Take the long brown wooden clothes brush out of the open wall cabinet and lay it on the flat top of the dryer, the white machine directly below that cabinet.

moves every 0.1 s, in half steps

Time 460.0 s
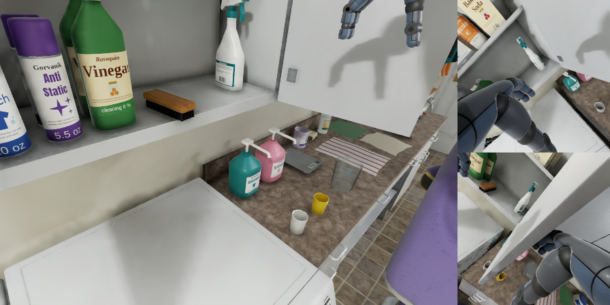C532 R624503401499600499432500573083t517489604i526592607m507592607e689513406 L559511363500600501568500426082t517511604i526408607m507408607e587523297

R504498499 L504498499
L500504498504498501500
L493512494509496504500
L483524486513492505500
L478532482519490507500
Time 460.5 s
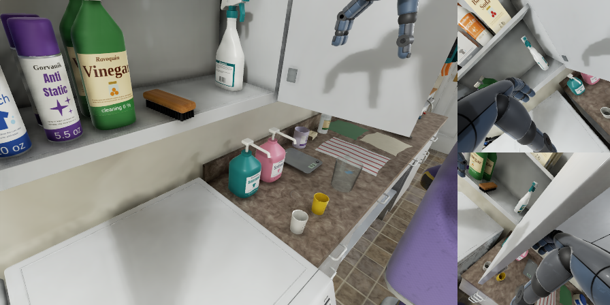C532 R624503400500600499432500573083t517489604i526592607m507592607e689513405 L556516361497600508571508430082t517511604i526408607m507408607e585527292

L472542479524488510500
R506498501 L466550478530486511500
L462556477532486512500
L462558479532486512500
L461558481532486512500
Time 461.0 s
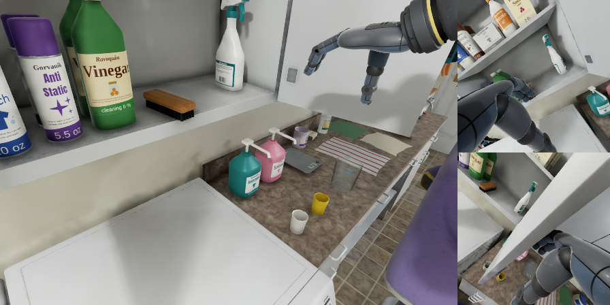C532 R624503400500600499432500573083t517489604i526592607m507592607e689513406 L545530356485592535577534445082t517511604i526408607m507408607e577548276

L461556482534486512500
L460556486535488510500
L460556488533488510500
L459554492533488510500
L458552496535488508500
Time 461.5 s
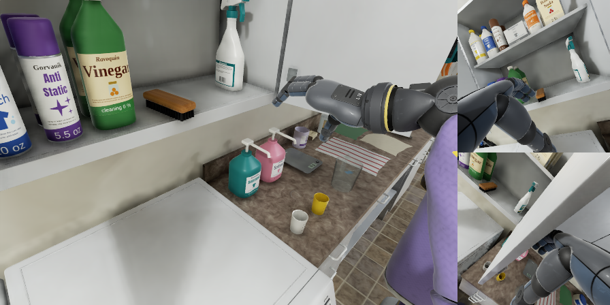C532 R624503401500600499432500573083t517489604i526592607m507592607e689513406 L532546353471575560578555469082t517511604i526408607m507408607e569581272

L457550500535486508500
L454548503533486508500e507598512
L451544509534484506500
L450540513534482504500
L448536518534482502500
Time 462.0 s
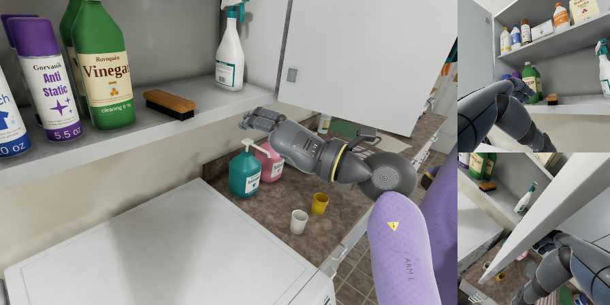C532 R624503401500600499432500573083t517489604i526592607m507592607e689513406 L518558356458551575577564500082t517511604i526408607m507408607e571606276

L447530524533480498500
L445522530530478495500
L444512536527476492500
L446504536524476487500
L453496534520476484500
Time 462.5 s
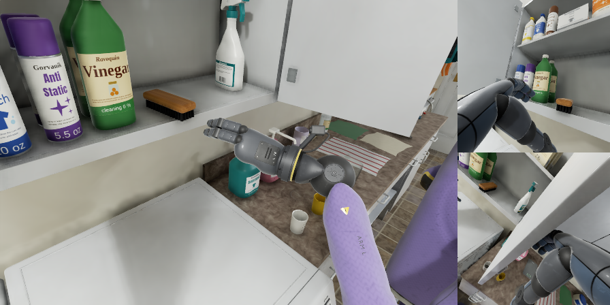C532 R624503401500600499432500573083t517489604i526592607m507592607e689513406 L502562365446535576579553531082t517511604i526408607m507408607e566608283

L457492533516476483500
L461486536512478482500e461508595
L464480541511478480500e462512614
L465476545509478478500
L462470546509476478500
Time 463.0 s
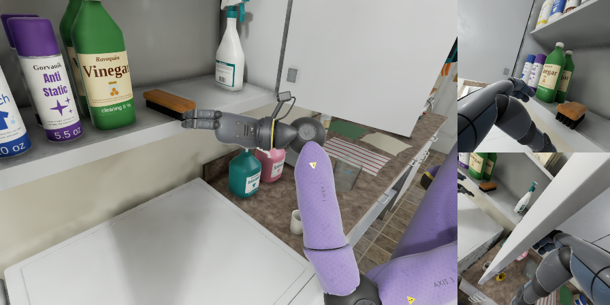C532 R624503401500600499432500573083t517489604i526592607m507592607e689513406 L489559376437539568578533553082t517511604i526408607m507408607e556607309

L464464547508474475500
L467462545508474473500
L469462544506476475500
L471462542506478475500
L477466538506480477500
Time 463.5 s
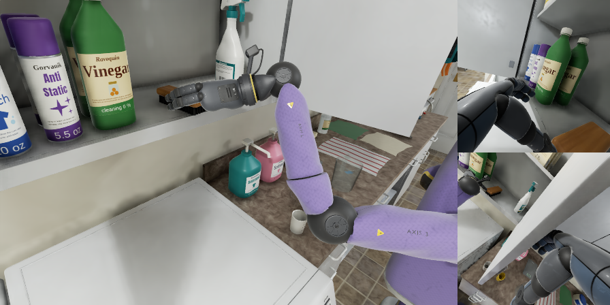C532 R624503401500600499432500573083t517489604i526592607m507592607e689513406 L479550388435551556569510571082t517511604i526408607m507408607e554590338

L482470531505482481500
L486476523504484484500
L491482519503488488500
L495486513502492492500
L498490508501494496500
